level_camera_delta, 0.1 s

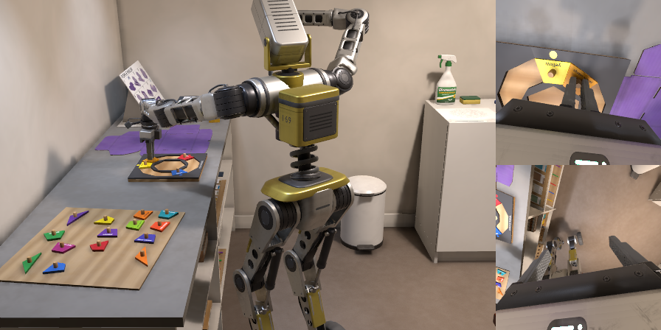R 129 439 2254, 0 100 0, 83 0 56, 110. L -416 751 2156, -5 100 1, 15 0 99, 11. Base. Camera 794, -1 35 94, 100 3 0

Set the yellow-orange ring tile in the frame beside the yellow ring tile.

L500504500500500500489 B500500500
